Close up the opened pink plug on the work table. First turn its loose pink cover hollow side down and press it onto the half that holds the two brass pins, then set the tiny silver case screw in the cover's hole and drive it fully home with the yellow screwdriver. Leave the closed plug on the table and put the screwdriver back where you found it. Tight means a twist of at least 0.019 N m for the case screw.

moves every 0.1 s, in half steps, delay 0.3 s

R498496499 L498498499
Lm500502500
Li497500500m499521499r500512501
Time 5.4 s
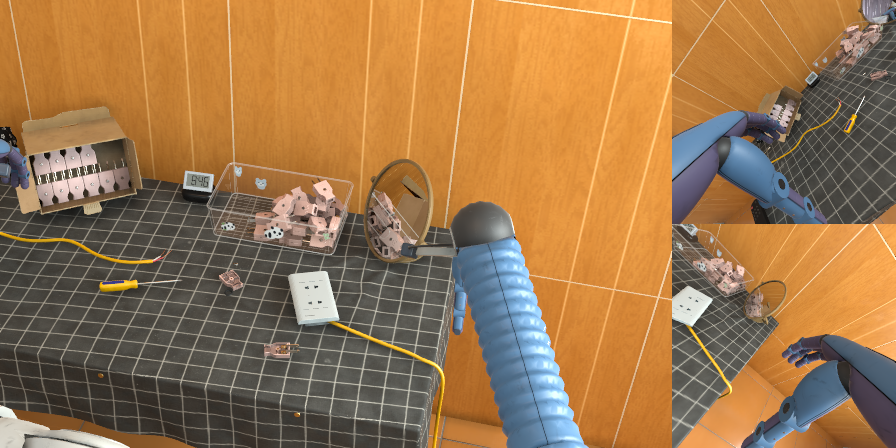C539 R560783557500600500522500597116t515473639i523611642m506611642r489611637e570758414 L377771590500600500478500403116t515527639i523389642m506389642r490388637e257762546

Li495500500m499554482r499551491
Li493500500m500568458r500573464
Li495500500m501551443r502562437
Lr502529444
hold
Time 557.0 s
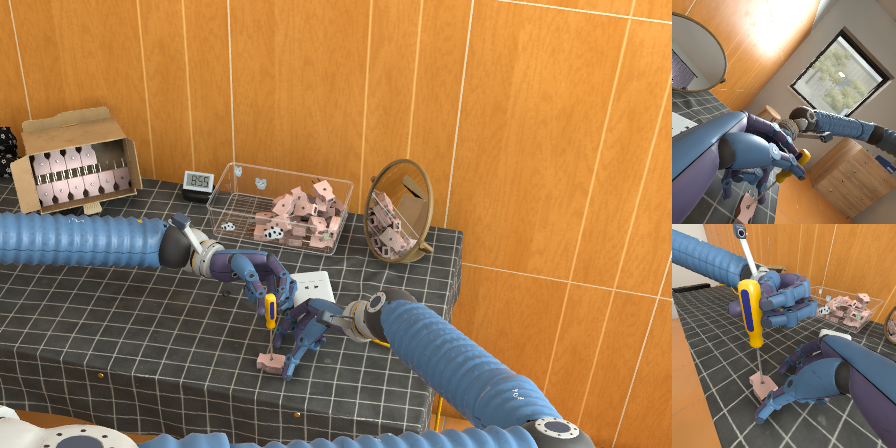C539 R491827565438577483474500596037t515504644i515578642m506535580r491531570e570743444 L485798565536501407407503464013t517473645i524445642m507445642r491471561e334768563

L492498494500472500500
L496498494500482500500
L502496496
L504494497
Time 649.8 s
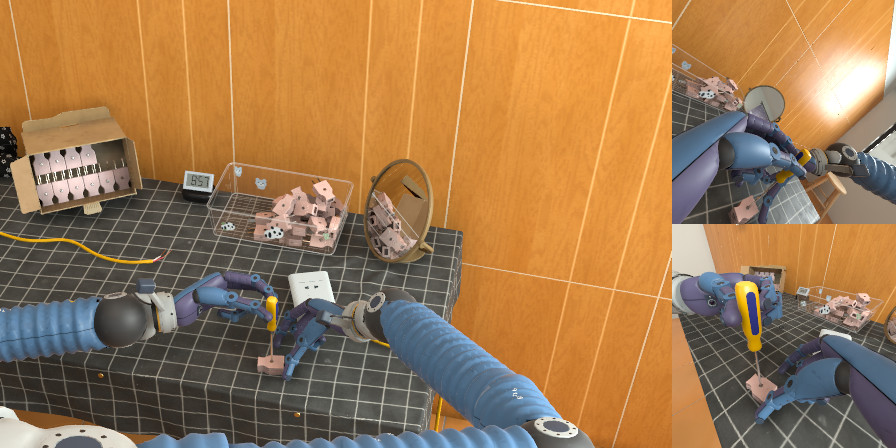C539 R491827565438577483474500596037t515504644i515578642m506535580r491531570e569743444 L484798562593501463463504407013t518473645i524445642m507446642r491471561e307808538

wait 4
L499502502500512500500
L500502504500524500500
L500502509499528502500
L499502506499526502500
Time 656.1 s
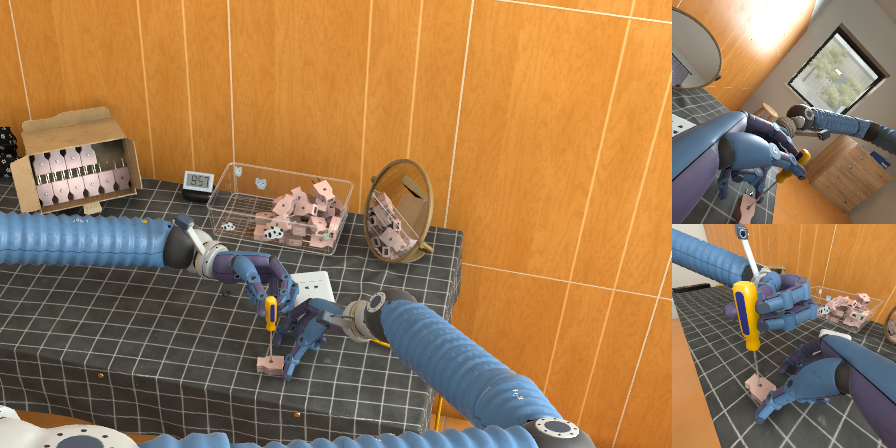C539 R491827565438577483474500596037t515504644i515578642m506535580r491531570e570743444 L485798563533501406406503467013t517473645i524445642m507446642r491471561e336768563

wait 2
L495496497500490500500
L493496497500478500500
L489496495500474500500
L491496496500474500500
L493496497500474500500
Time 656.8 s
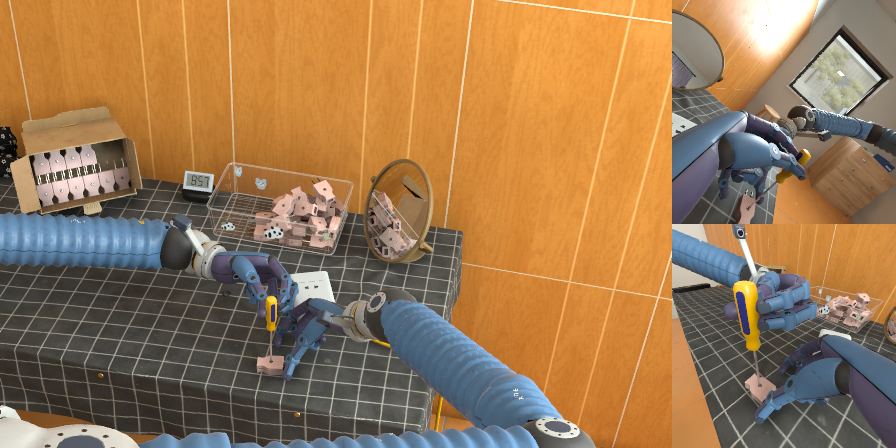C539 R491827565438577483474500596037t515504644i515578642m506535580r491531570e570743444 L485798563537501407407503463013t517473645i524445642m507446642r491471561e334768563

L494496495500472500500
L492496494500472500500
L492496494500476500500
L495496496500486500500
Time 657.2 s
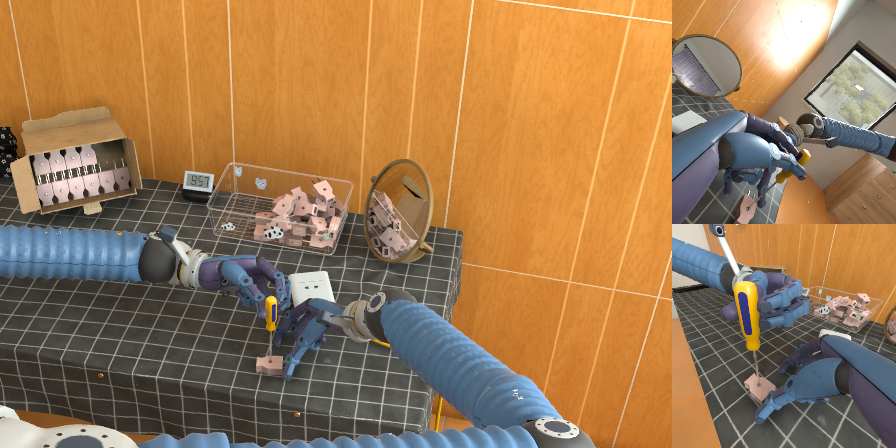C539 R491827565438577483474500596037t515504644i515578642m506535580r491531570e570743444 L485798563554502416416503446013t517473645i524445642m507446642r491471561e323772561

hold
hold
hold
hold
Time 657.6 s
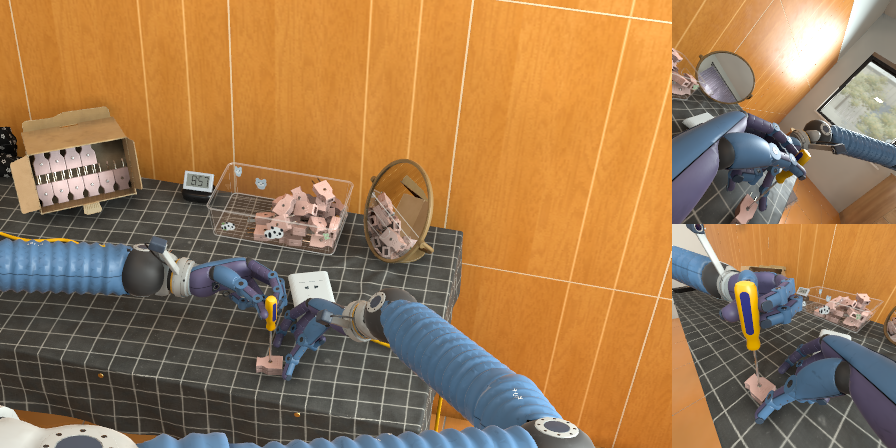C539 R491827565438577483474500596037t515504644i515578642m506535580r491531570e570743444 L484798563565502424424502435013t517473645i524445642m507446642r491471561e315777559

L496496498501498498500
L497496501
hold
hold
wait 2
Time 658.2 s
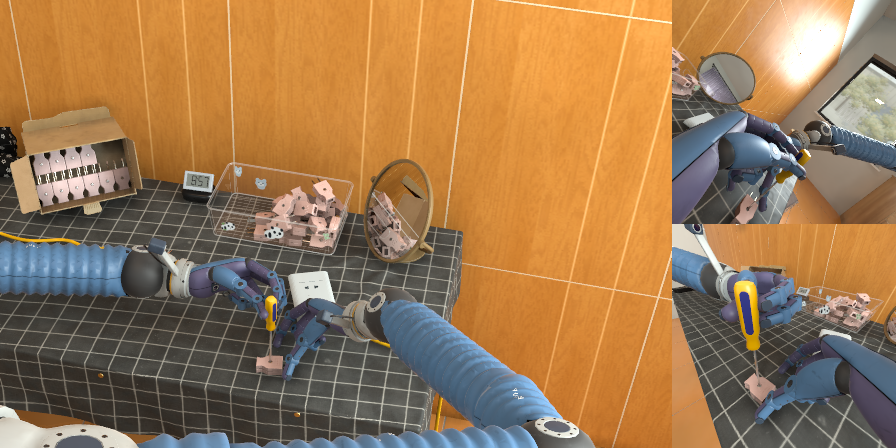C539 R491827565438577483474500596037t515504644i515578642m506535580r491531570e570743444 L484798563566502425425503434013t517473645i524445642m507446642r491471561e315778558

hold
L498498499
L497498501
L497498501
hold
L496500498
hold
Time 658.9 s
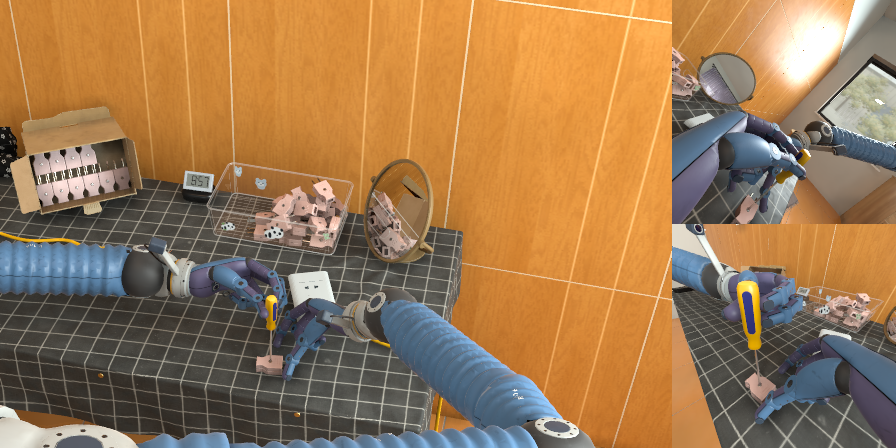C539 R491827565438577483474500596037t515504644i515578642m506535580r491531570e570743444 L484798564566502425425503434013t517473645i524445642m507446642r491471561e315778558

hold
L498500499
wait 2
L500500500500512500500
L502500501500522500500
L505500504500526500500
L503500504499528502500
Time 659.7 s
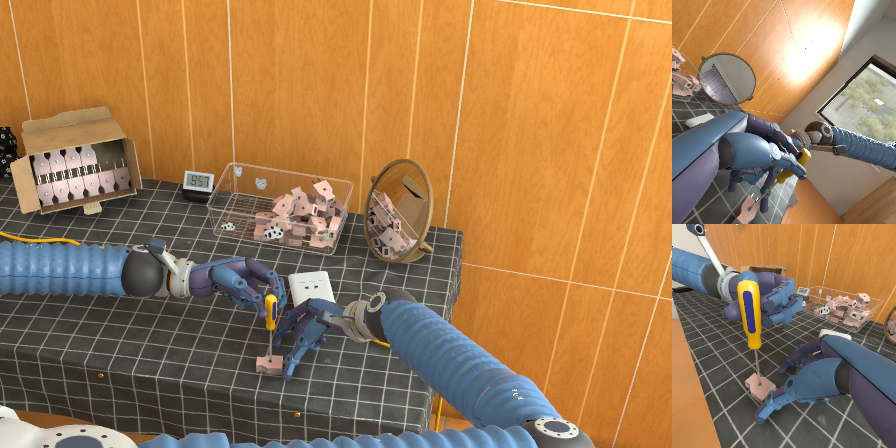C539 R491827565438577483474500596037t515504644i515578642m506535580r491531570e569743444 L484798564565501424424503435013t518473645i524445642m507446642r491471561e315778558

L503500504501528503500
L504500502502528501500
L504500502502528501500
L504500500500528500500
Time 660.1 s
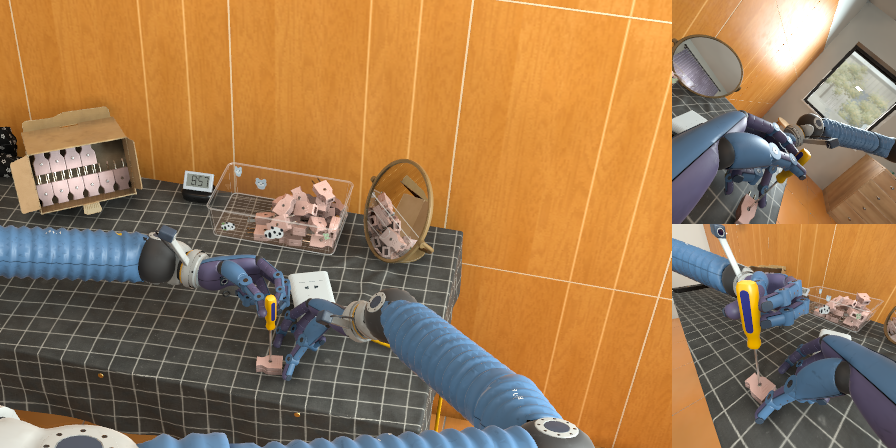C539 R491827565438577483474500596037t515504644i515578642m506535580r491531570e569743444 L484798564552501415415503448013t518473645i524445642m507446642r491471561e323772561

L505500503500526500500
L504500500500526500500
hold
L498500499502506501500
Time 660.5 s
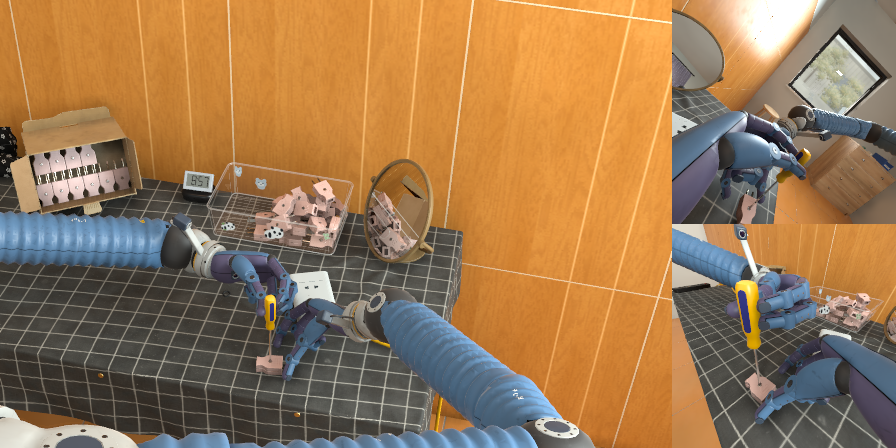C539 R491827565438577483474500596037t515504644i515578642m506535580r491531570e569743444 L485798564532501405405503468013t518473645i524445642m507446642r491471561e335768563

hold
hold
hold
hold
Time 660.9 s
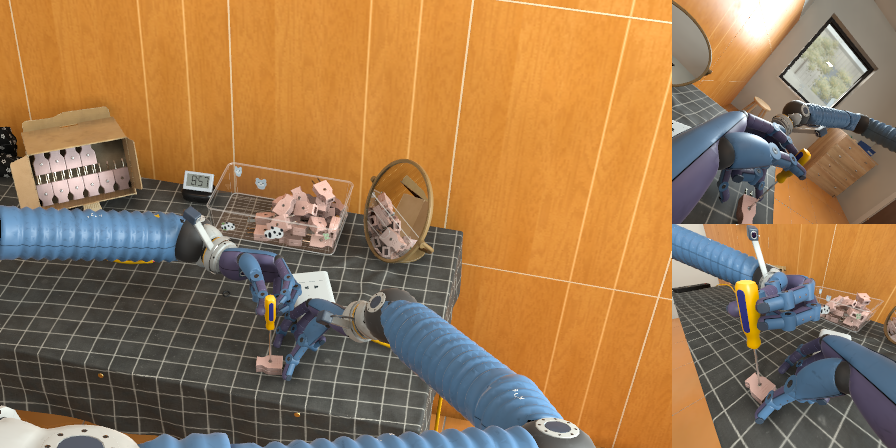C539 R491827565438577483474500596037t515504644i515578642m506535580r491531570e570743444 L485798564523501403403503477013t518473645i524445642m507446642r491471561e342766562

hold
L498500499
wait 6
L493500497500484500500
L489500495500468500500
L485500495500460500500
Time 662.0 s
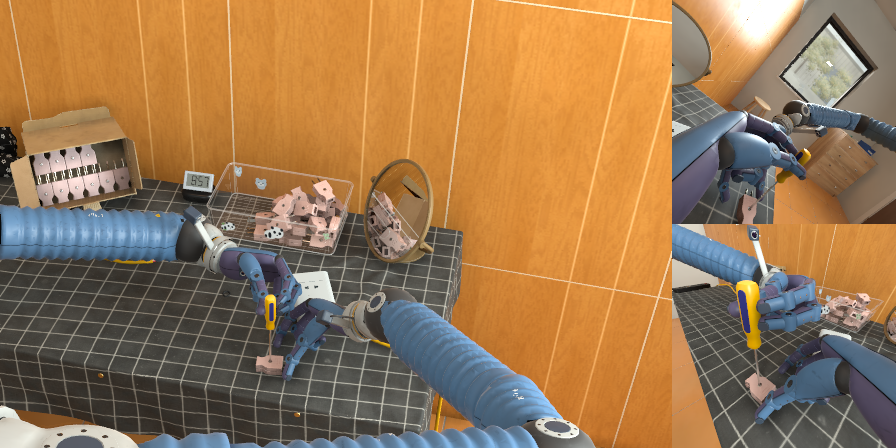C539 R491827565438577483474500596037t515504644i515578642m506535580r491531570e570743444 L485798564523502403403503477013t518473645i524445642m507446642r491471561e343766562

L488498492500462500500
L494498495499474502500
L498496495
L500494496
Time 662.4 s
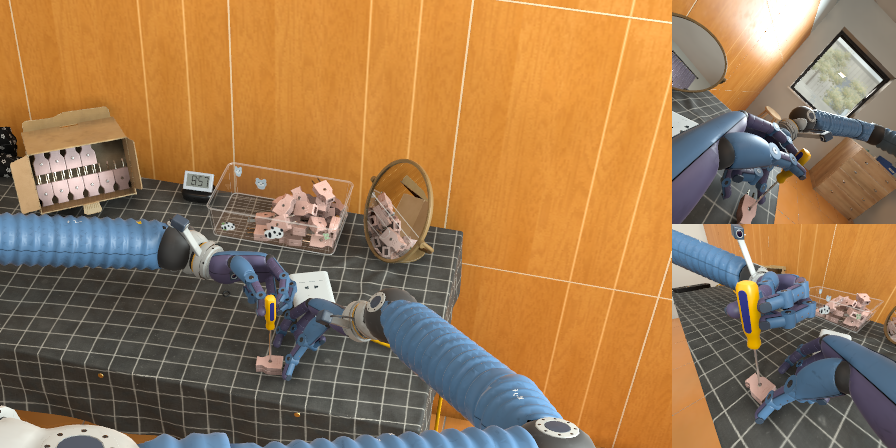C539 R491827565438577483474500596037t515504644i515578642m506535580r491531570e570743444 L485798564540502408408503460013t518473645i524445642m507446642r491471561e331769563

L499490497
L498486499
L496484498501496498500
L494490495501478498500
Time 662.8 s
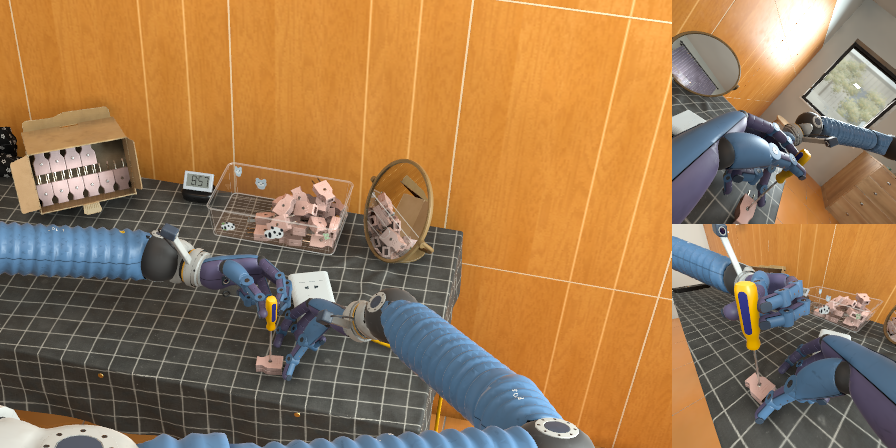C539 R491827565438577483474500596037t515504644i515578642m506535580r491531570e570743444 L485798563550502413413502450013t517473645i524445642m507446642r491471561e324771562

L489496490500456500500
L485496489500444500500
L486494487501440498500
R498496499 L490496484499442497500
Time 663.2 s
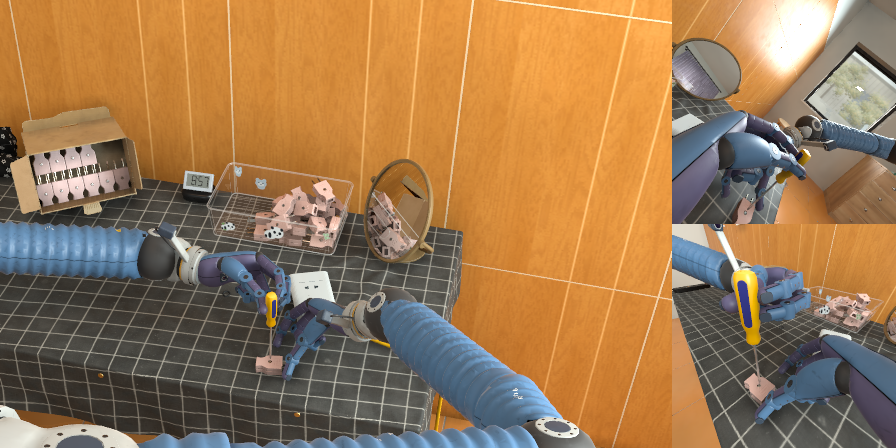C539 R491827565438577483473500596037t515504644i515578642m506535580r491531570e570743444 L485796564555502417417503445013t517473645i524445642m507446642r491471561e321772561

L490500484498444499500
L492500485498444499500e501642390
L492498483500436500500e524634383
L496496480501426498500e551632373
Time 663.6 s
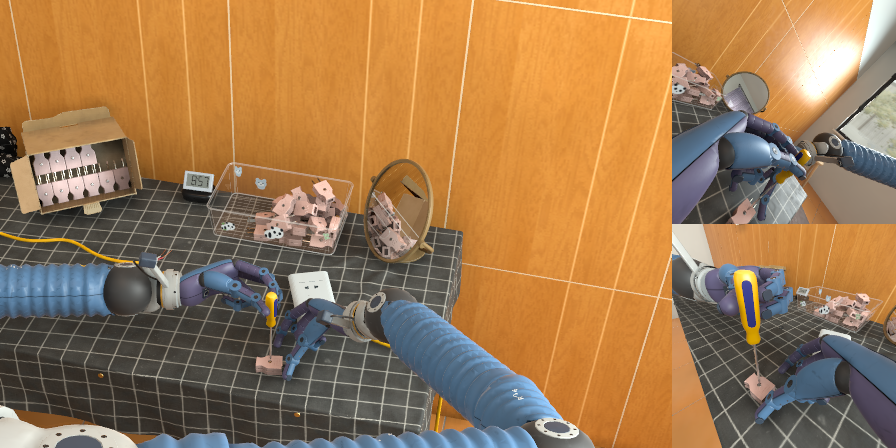C539 R491827565438577483474500596037t515504644i515578642m506535580r491531570e570743444 L484796563584502446446504416013t517473645i524445642m507446642r491471561e307792550

L497494479500420496500e581634355
L499496478500418496500e613626339
L503496479499422497500e626598349
L504496482501432498500e623566374
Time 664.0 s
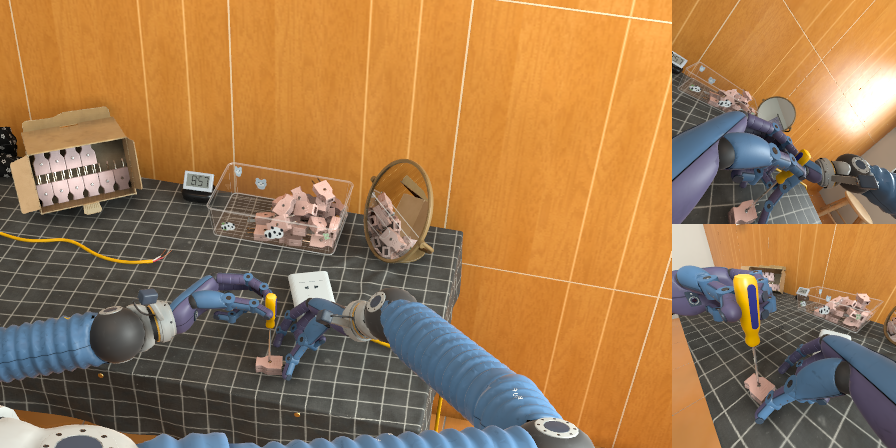C539 R491827565438577483474500596037t515504644i515578642m506535580r491531570e570743444 L483797562599503488488503401013t517473645i524445642m507446642r491471561e310819527

L503498488501454498500e590536416
L501498494501478498500e546516459
L499498497
L499502497
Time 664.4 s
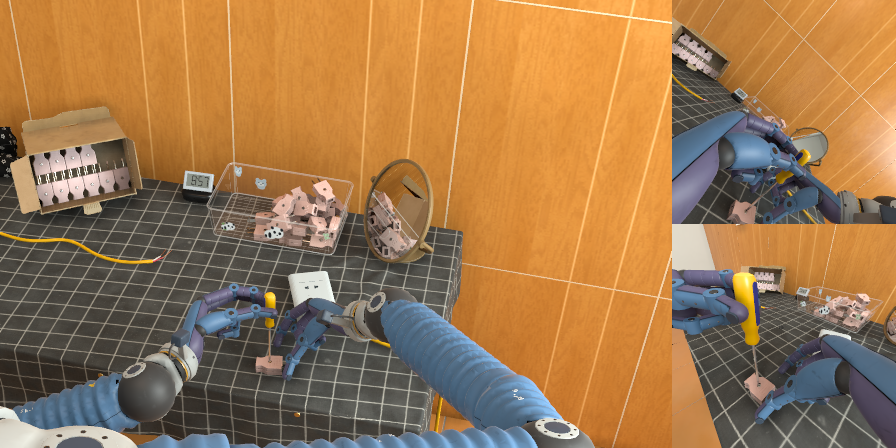C539 R491827565438577483474500596037t515504644i515578642m506535580r491531570e569743444 L483797561592502540540504408013t517473645i524445642m507446642r491471561e331839499

R498496499
hold
hold
hold
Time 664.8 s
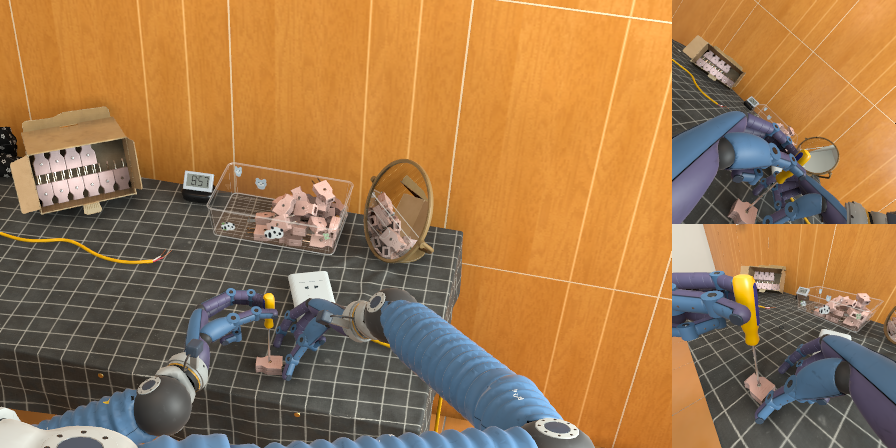C539 R491827565438577483474500596037t515504644i515578642m506535580r491531570e569743444 L483797561588501548548504412013t517473645i524445642m507446642r491471561e336841493

L498496499
hold
hold
hold
hold
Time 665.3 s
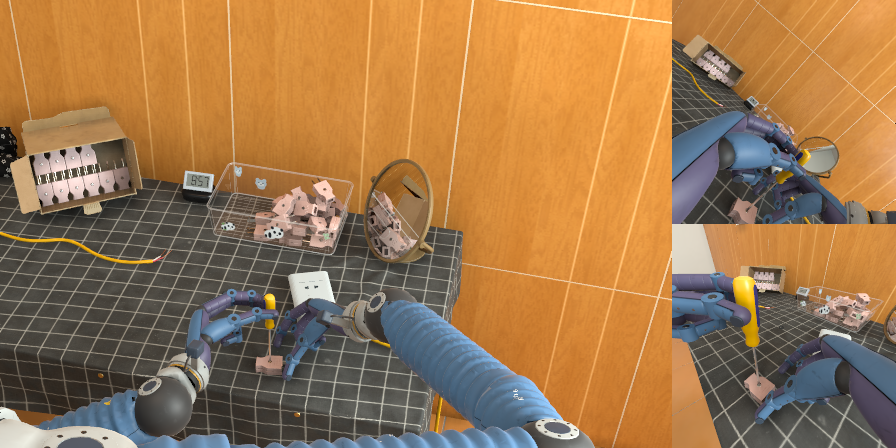C539 R491827565438577483474500596037t515504644i515578642m506535580r491531570e569744444 L483797561588501548548504412013t517473645i524445642m507446642r491471561e336841493

L498498499
hold
L498500499
hold
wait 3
